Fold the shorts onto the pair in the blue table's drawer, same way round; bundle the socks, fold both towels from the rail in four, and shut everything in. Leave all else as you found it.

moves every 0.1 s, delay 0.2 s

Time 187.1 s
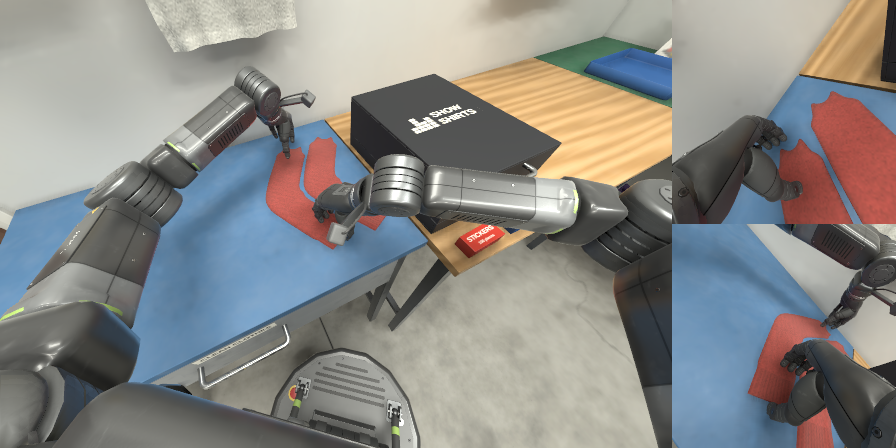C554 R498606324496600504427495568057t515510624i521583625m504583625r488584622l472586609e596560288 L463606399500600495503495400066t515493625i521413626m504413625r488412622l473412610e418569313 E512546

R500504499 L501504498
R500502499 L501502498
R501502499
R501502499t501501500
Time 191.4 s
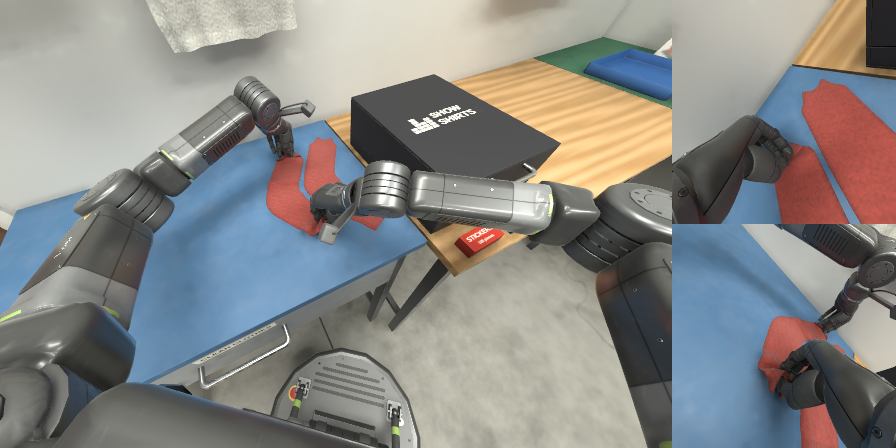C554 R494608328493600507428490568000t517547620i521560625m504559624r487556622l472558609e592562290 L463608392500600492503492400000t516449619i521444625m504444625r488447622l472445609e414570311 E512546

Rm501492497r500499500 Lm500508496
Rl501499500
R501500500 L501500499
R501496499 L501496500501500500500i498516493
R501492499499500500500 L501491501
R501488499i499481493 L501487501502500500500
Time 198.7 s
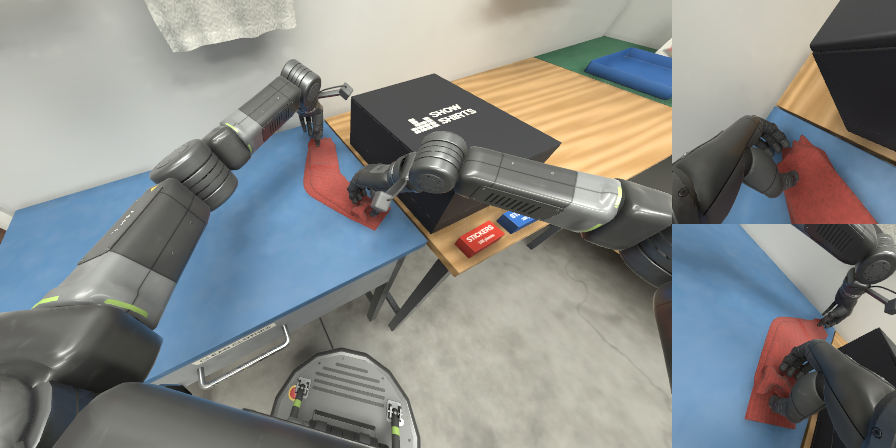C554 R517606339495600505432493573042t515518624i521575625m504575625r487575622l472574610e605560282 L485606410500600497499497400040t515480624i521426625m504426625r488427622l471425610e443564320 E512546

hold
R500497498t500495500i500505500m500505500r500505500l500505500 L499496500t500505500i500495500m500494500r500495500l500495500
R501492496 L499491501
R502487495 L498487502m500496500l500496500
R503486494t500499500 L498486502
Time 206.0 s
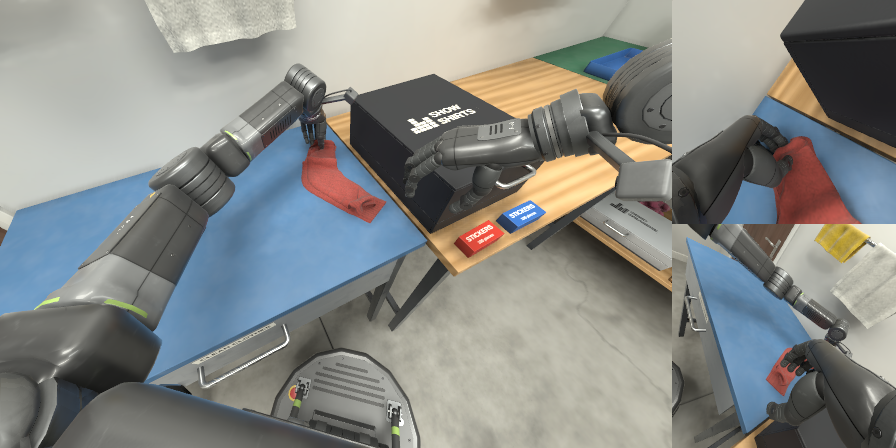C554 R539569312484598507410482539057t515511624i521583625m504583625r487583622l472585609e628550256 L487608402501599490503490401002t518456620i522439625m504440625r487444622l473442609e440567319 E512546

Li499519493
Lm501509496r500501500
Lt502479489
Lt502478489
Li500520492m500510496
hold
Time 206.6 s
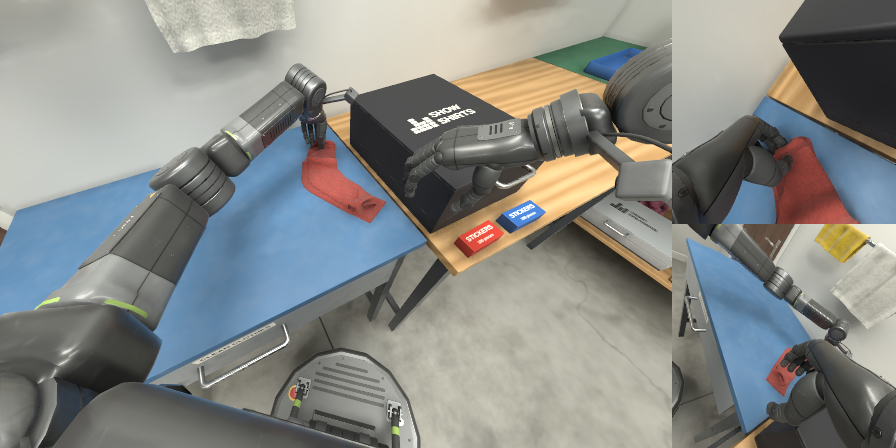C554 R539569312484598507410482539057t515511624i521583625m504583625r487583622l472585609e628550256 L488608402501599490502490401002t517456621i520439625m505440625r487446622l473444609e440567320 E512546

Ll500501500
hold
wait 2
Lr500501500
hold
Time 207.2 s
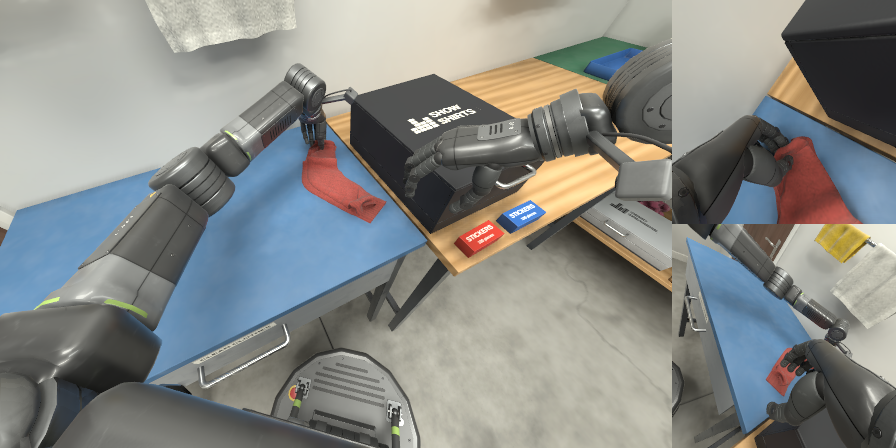C554 R539569312484598507410482539057t515511624i521583625m504583625r487583622l472585609e628550256 L487608402501599489503489401002t518456621i523439625m504441625r487447622l473445609e440567320 E512546

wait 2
R508499498500503500500 L501496497502499500500e496497500
R516498498500507500500 L501488496504499501500
R520497497500508500500 L501481495505499501500
R520498496500508500500 L501479495505498500500
R520498496500508500500 L500480496505498500500
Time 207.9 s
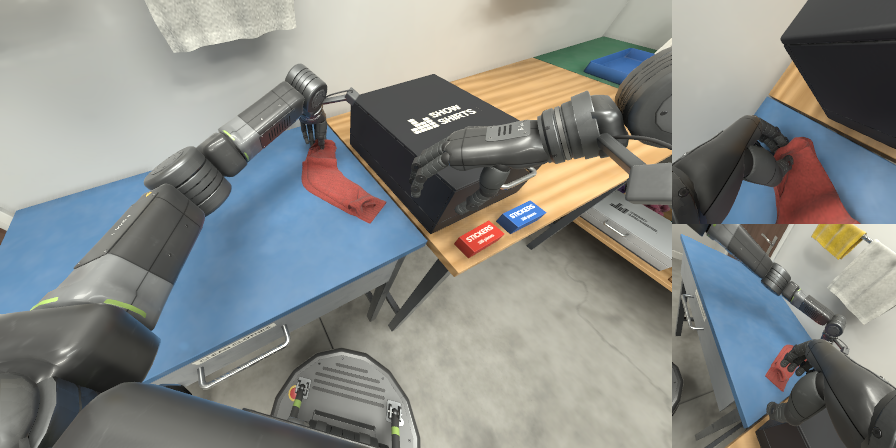C554 R543569311484598508412483543057t515511624i521583625m504583625r487583622l472585609e630550253 L488606401500600492504492400002t518456621i523439626m504441625r487447622l473445609e439566319 E512546

R519498497500508500500 L500481496504499500500
R517498498500507500500 L502482492503498500500
R515499498500506500500 L504482488502496500500
R515499498500505500500 L506481486502496500500
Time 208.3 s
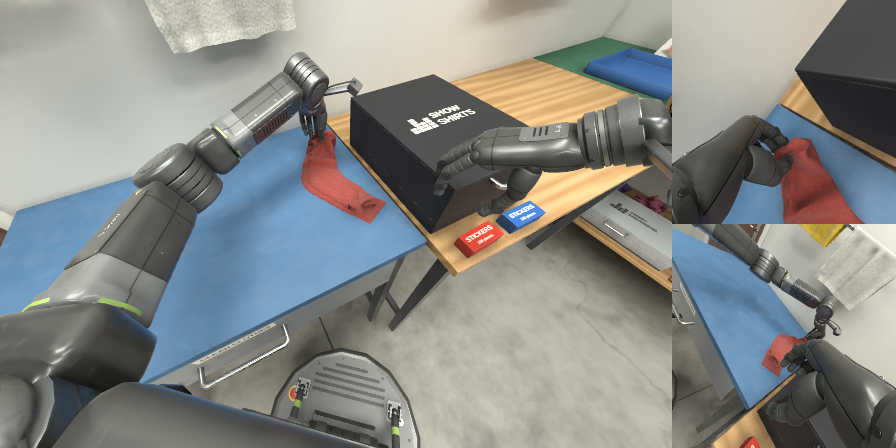C554 R551568310485598510417482553057t515511624i521583625m504583625r487583622l472585609e633550245 L488598400500600499506499400001t518456621i523439626m504441625r487447622l473445609e435564319 E512546

R515499498500506499500 L506481485502496500500
R514498498500506499500 L505481485502496500500
R514498497500506500500 L505482486501496500500
R514498497500506500500 L505482486501496500500
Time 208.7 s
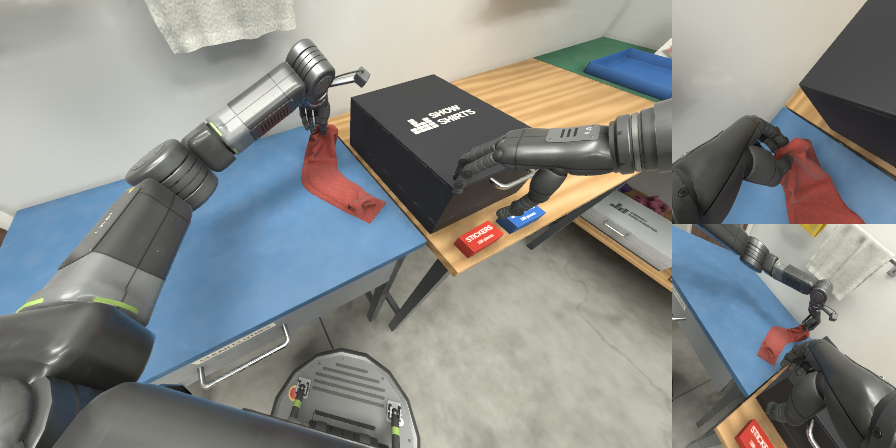C554 R558568310486598511422482560057t515511624i521583625m504583625r487583622l472585609e635550238 L490591395500600503512503401001t518456621i523439626m504441625r487447622l473445609e434563319 E512546

R514499498500506500500 L506483485501496501500
R514498498500505500500 L507486482502496501500e502493502
R514498498500505500500e502497488 L508491479502496500500e501495501
R514498498500506500500 L508493478501495500500
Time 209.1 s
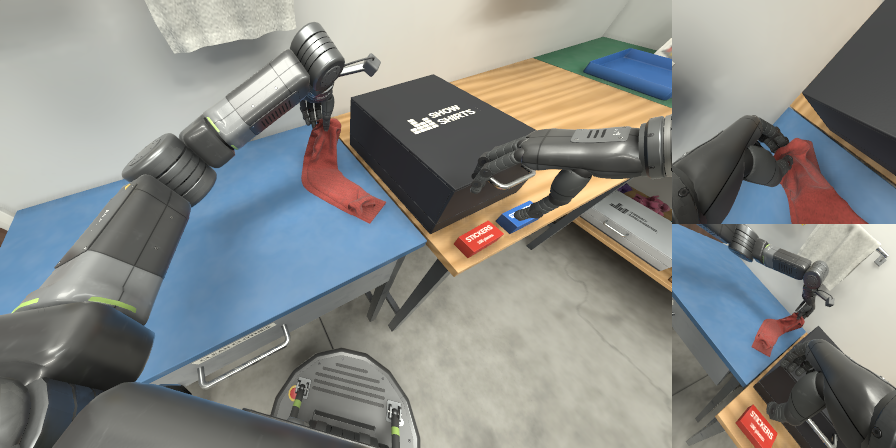C554 R565568309487598512428482567057t515511624i521583625m504583625r487583622l472585609e637550233 L493583389499600505518505402001t517456621i523439626m504441625r487447622l473445609e435560320 E512546

R514498498500506500500 L508493478501495500500
R514499498500506499500 L509494478501496501500
R514498498500506499500 L509494478501496501500t502478489
R514498498500506500500 L509493478502495501500
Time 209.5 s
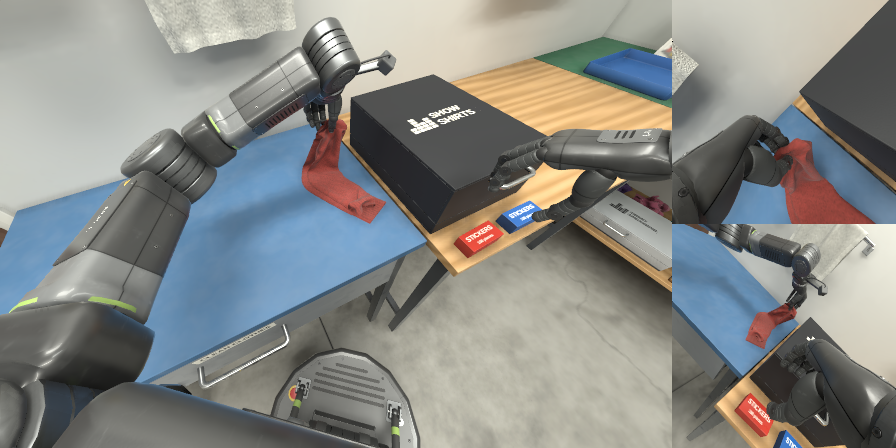C554 R571567309488598513434482573057t515511624i521583625m504583625r487583622l472585609e638549227 L497580381498600508525508403001t517456621i523439626m504440625r487447622l473445609e436559320 E512546

R514498497500506500500 L509494478502495500500
R516498497500506500500 L509500478502495500500e507496501
R518498497500507500500 L510507477502495501500e505494501
R519498498500508500500 L510511476502496502500e506493501
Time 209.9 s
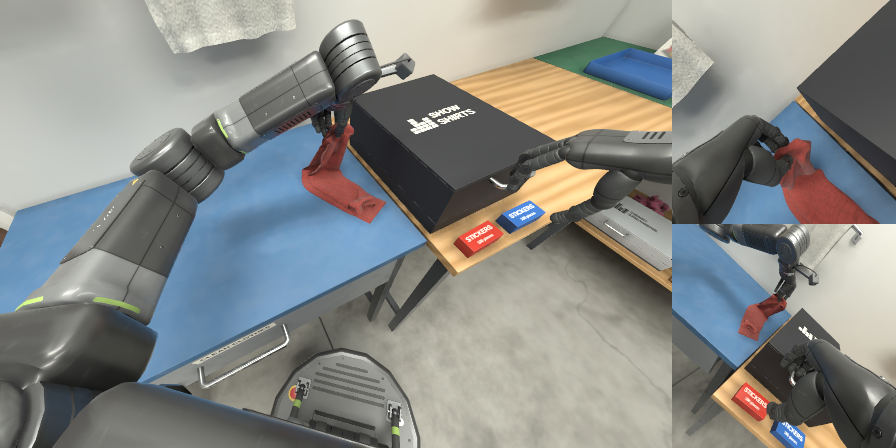C554 R578567308489598514441482579057t515511624i521583625m504583625r487583622l472585609e638549222 L501578371497599510531511406001t517456621i523439626m504440625r487447622l473445609e439559321 E512546

R519498498500508499500 L511512476502496501500e508494501
R518498498500508499500 L511510477503495501500e510490501
R517498497500507500500 L510511478503495501500e511485502
R511498498500504500500 L508513480502496501500e510485501
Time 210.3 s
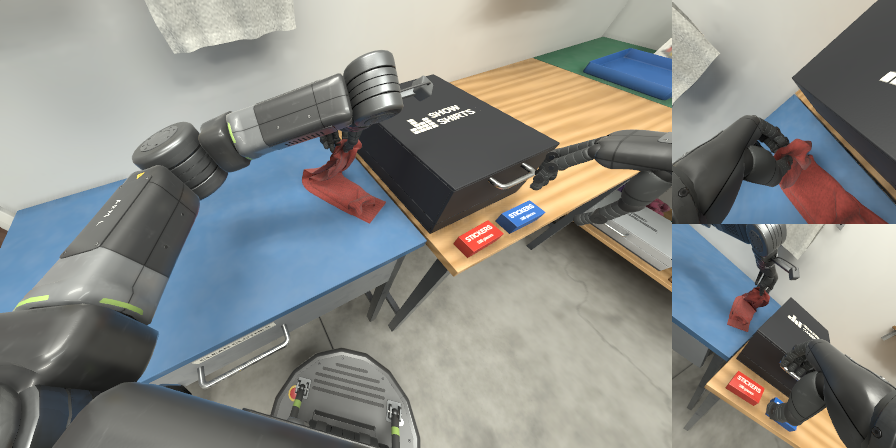C554 R587567308491598515450482585057t515511624i521583625m504583625r487583622l472585609e638549216 L506582362494599514537515408001t517456621i523439626m504440626r487447622l473445609e441556321 E512546

L507515484501496501500e510489500
L506515486501496501500e512491500
L506516486501496501500e513494500
L507515485501496500500e514495500
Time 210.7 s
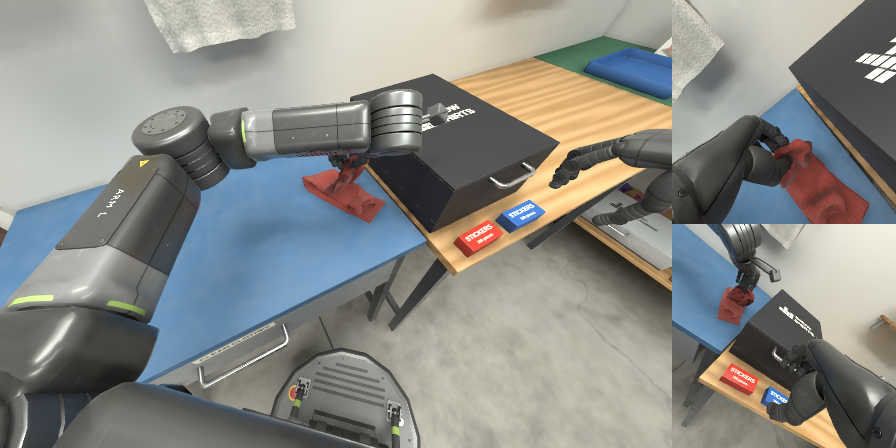C554 R592566307492598516456482588057t515511624i521583625m504583625r487583622l472585609e638549213 L510588354492598517543519412001t517455621i523439626m504440626r487447622l473445609e446551321 E512546

L507514485501496500500e515495499
L505513488m500511495e512499499
L504511490500499500500e510501499
L503512492500499500500e508504500
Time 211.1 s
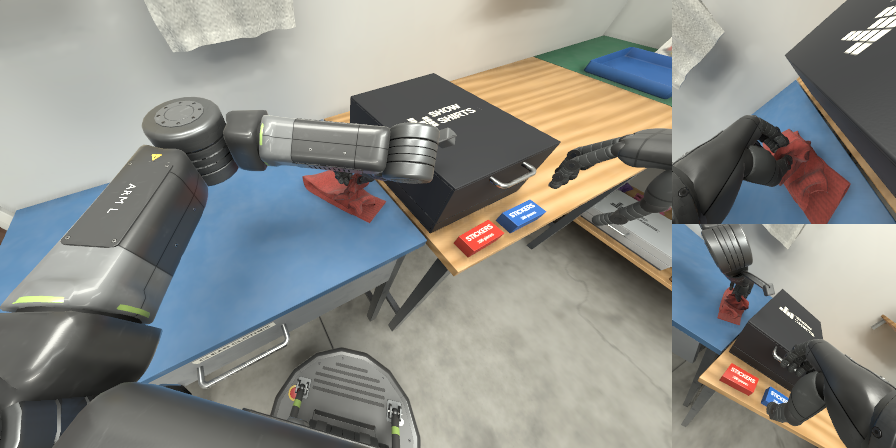C554 R591566307492598515456483588057t515511624i521583625m504583625r487583622l472585609e638549213 L513595348490598518548521415001t517455621i523439626m504440626r487447622l473445609e451548321 E512546

L503510493500499500500i496521492e508504500
L502506495e504503500
Lt503478489l500501500e503500499
Lr500501500
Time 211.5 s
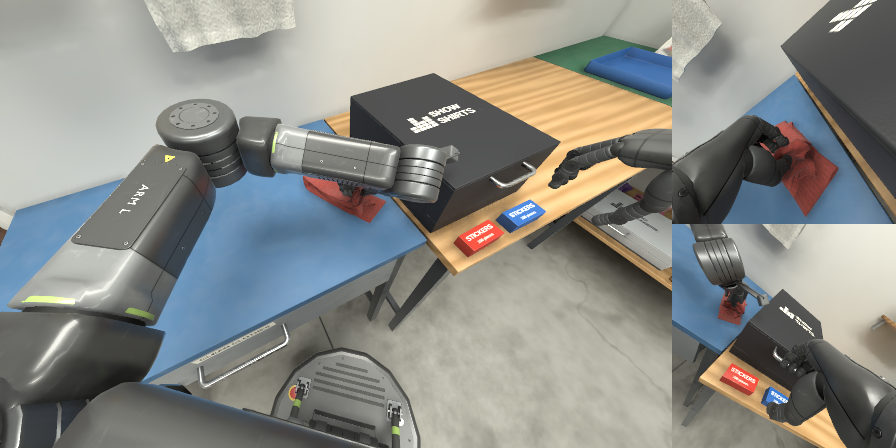C554 R591566307492598515455483588057t515511624i521583625m504583625r487583622l472585609e638549213 L515600344489598518549521416001t516455621i522439626m503440626r487447622l473445609e455549321 E512546

hold
hold
Lt504477488
L498499500
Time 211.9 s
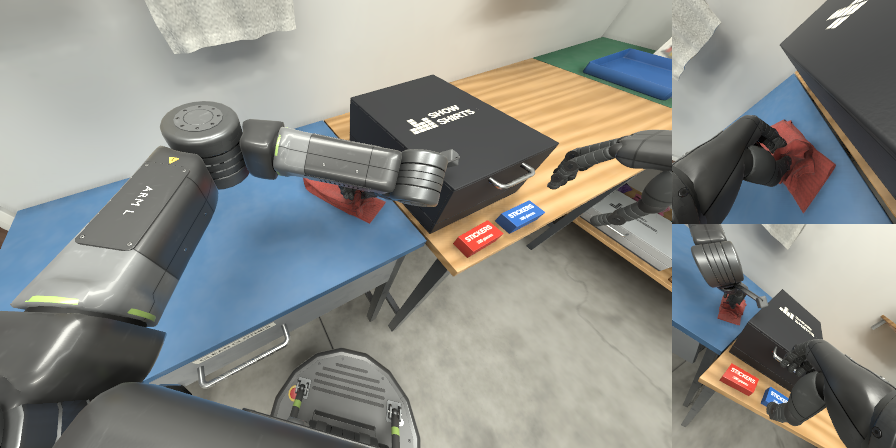C554 R591567307492598516456483588057t515511624i521583625m504583625r487583622l472585609e638549213 L515601344489598518549521416001t515456621i519439626m503441625r487448622l473446609e455550321 E512546

L498499500
R498499499
L499499500
hold
hold
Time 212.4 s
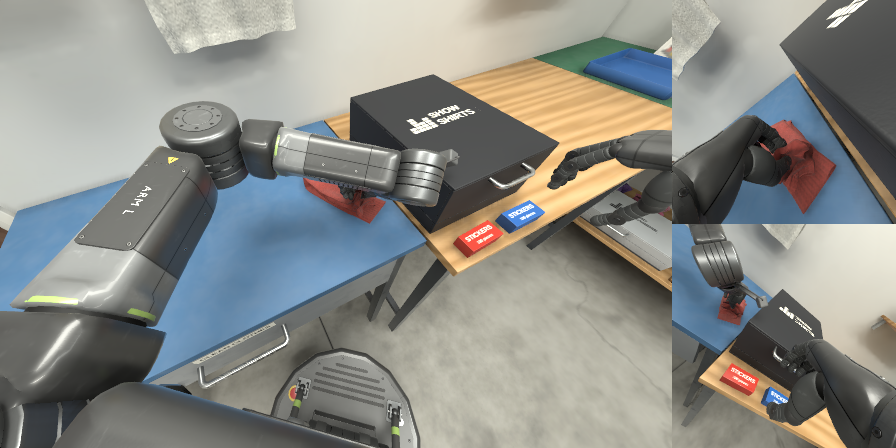C554 R591567307492598516456483588057t515511624i521583625m504583625r487583622l472585609e638549213 L515601344489598518549521416001t515455621i519439626m503441625r487448622l473446609e455550321 E512546

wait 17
L499501498501501500500t504478489i501521492
L500502497502502501500t503486494i501516494m501507497r500498500l499498500e503494500
L500496497503503501500t501505501i502503498m501498499r500490500l500494500e504484499
L499487497503504501500t500521503i501490499m501488500r500484500l499483500e503475498
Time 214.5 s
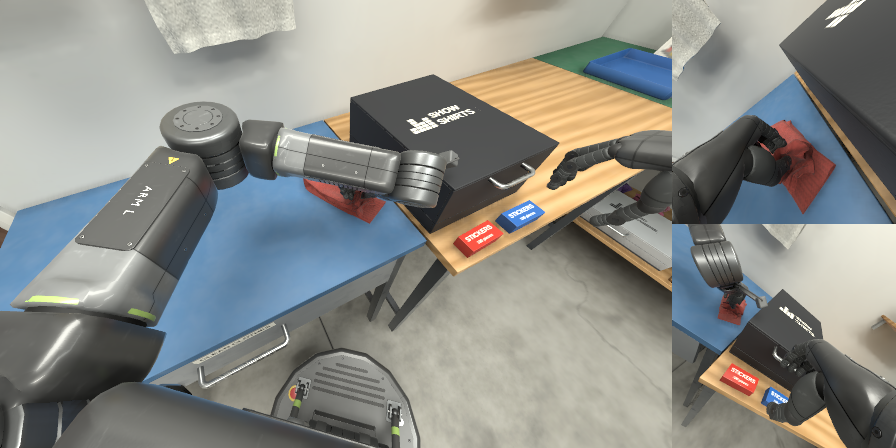C554 R591567307492598515456483588057t515511624i521583625m504583625r487583622l472585609e638549213 L515602344489598519549522415001t515456621i519439626m503441626r487448622l473446609e455550321 E512546

L499483496503504501500t500530503i501482499m501483499r500482500l499480500e502472497
L497483497502505502500t499511502i500495501m500497500r500498500l500496500e500472496
L489482506500505500500t500503500i500501500m500501500r500498500l501499500e488468495
L480481514497506499500t500502500i500499500m500498500r500495499l501496500e474465494
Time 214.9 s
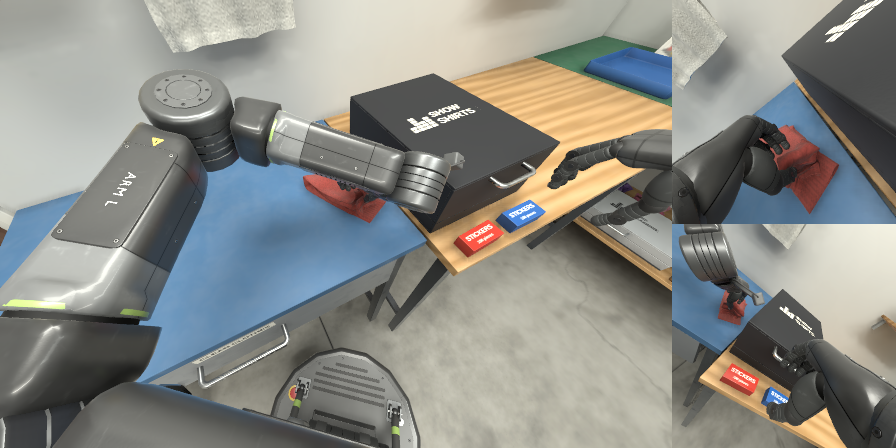C554 R591566307492598515456483588057t515511624i521583625m504583625r487583622l472585609e638549213 L515597343488597523544526414029t515473624i521430625m504430625r487432622l472430610e456540320 E512546

R498499500 L475481517496506498500t500510500i500490500m500489500r500490500l500488500e466469493
R498498500 L474482518495505498500t500501500i500498500m500498500r500497500l500497499e467478493
L476490519494501497500t500503500i500497500m500497500r500495500l500496499
L477500522492497496500t500507500i500493500m500493500r500491500l500492500
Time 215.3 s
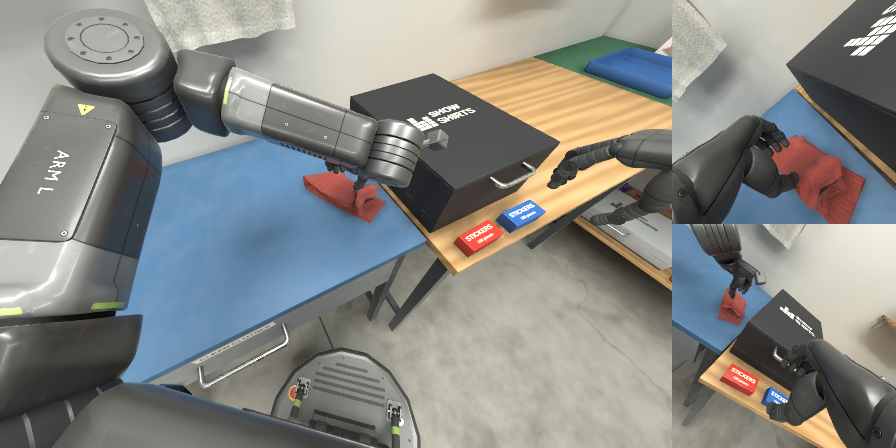C554 R591566307492598516455483588057t515511624i521583625m504583625r487583622l472585609e638549213 L507589349492597521536523409044t515483624i521424626m504424625r487425622l472422610e446527318 E512546

L477505523491496496500t500514500i500486500m500486500r500487500l500488500
L476505523492495496500t500516500i500484500m500484500r500485500l500489499
L476505522492495496500
L478504520492496497500l500495498
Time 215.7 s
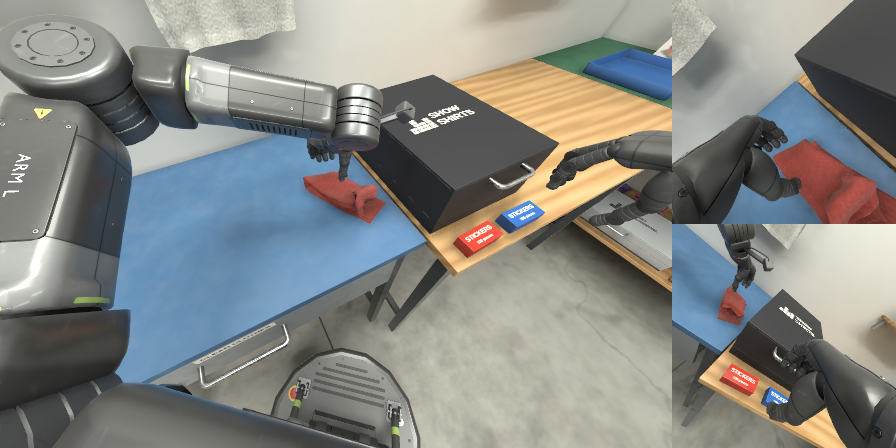C554 R591567308492598515456483588057t515511624i521583625m504583625r487583622l472585609e638549213 L499590357496599511539511409057t515489625i521417626m504417625r487417622l472414609e434527317 E512546

L486502513495497498500i500499500l500497499
L495500504
hold
hold
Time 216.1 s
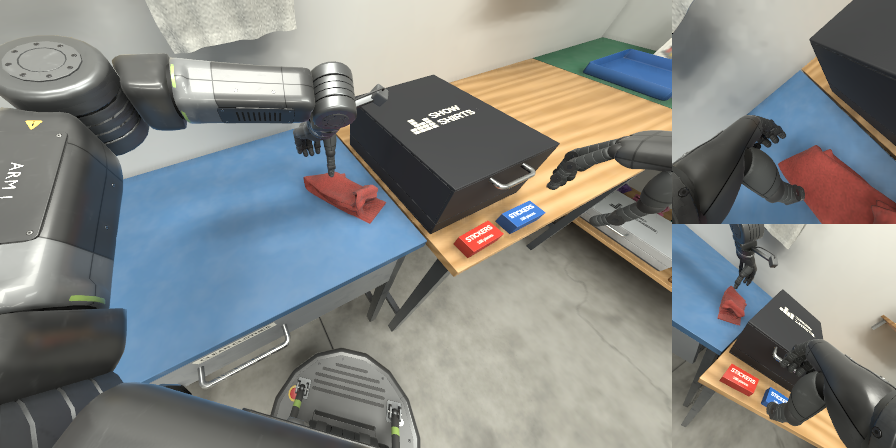C554 R592567307492598515456483588057t515511624i521583625m504583625r487583622l472585609e638549213 L491592365500600500545500411079t515500624i521407626m504406625r487407622l473407608e428531316 E512546

hold
hold
L498507504497499498500t500495500i500505500m500506500r500504500l500504502
L497515508493498496500t500490500i500510500m500510500e500508502
L497519510491498495500t500492500i500503500m500502500r500505500l500504501
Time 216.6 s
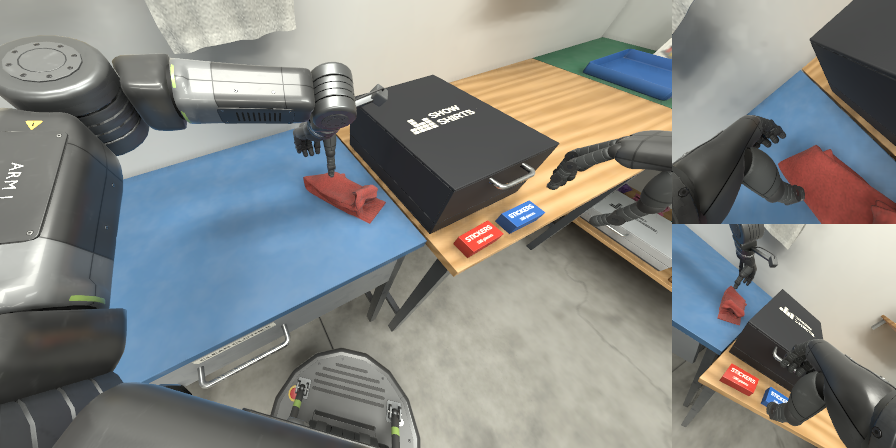C554 R591567307492598516456483588057t515511624i521583625m504583625r487583622l472585609e638549213 L491592365500600500545500411079t515500624i521407626m504406625r487407622l472405607e428531317 E512546

L497517509493498496500t500499500m500501500r500501500l500504501
L498515505496499498500t500498500i500503500m500503500r500505500l500504500
L499513501t500489500i500507500l500503500
L499513499t500499500i500500499m500502500r500501500
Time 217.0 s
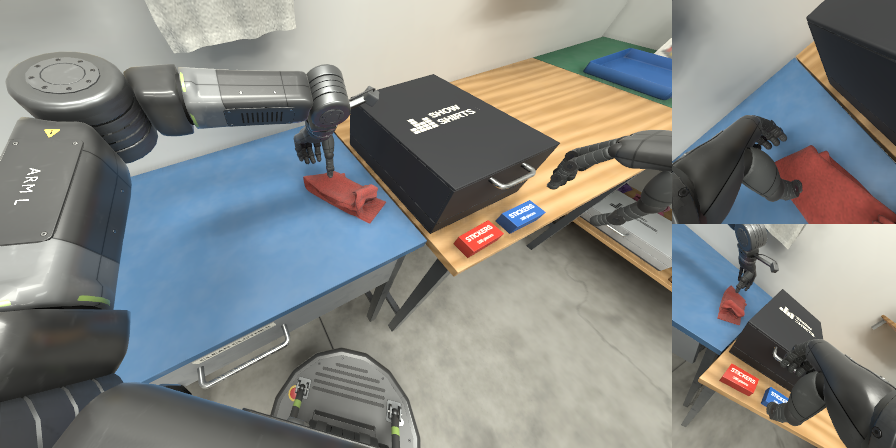C554 R591567307492598515456483588057t515511624i521583625m504583625r487583622l472585609e638549213 L491599368506599489547488413065t515492624i521412626m504412625r487412622l473411609e428535318 E512546

L499513499t500499500i500501500m500501500r500501500
L499510499t500504500
L499507500
L499505500t500501500
